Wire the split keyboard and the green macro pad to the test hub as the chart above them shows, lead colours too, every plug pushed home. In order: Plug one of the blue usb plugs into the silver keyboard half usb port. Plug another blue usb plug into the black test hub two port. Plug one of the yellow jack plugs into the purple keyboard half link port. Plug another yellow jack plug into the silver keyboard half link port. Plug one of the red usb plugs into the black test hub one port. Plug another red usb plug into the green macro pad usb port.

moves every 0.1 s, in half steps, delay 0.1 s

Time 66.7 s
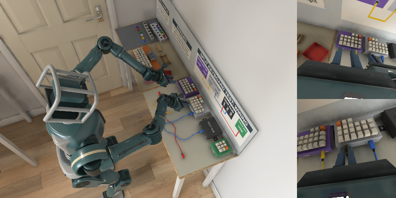C558 R550846455571565527536500407010e496780373 L531822485572564527535499406026e429758502

R496496498 L496498509500488500500
R500482496 L492498518500482500500
R500464489500502500500 L490498524500476500500
R500444474500506500500 L488496528500472500500
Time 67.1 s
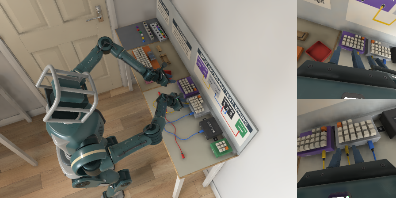C558 R549842454571565527535500406035e497777371 L529821488568564535547499412035e430758501

R504436458500512500500 L488494529500470500500e512492488
R513448438500524500500 L488494529500468500500
R518468425500534500500e509466473 L488496529502468501500
R523478419500538500500e509478473 L486496527502468501500
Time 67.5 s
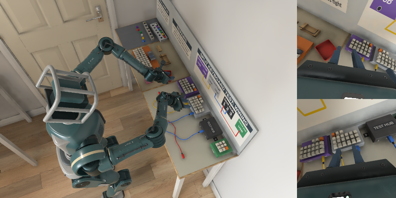C558 R551831442575565515520500402035e500768364 L527820494558564550566500425035e433757499

R523482419500538500500e508484475 L488496523500468500500
R522484418500538500500 L490496518500468500500
R517484423500538500500 L491496516500468500500
R518484427497538501500 L493496512500468500500
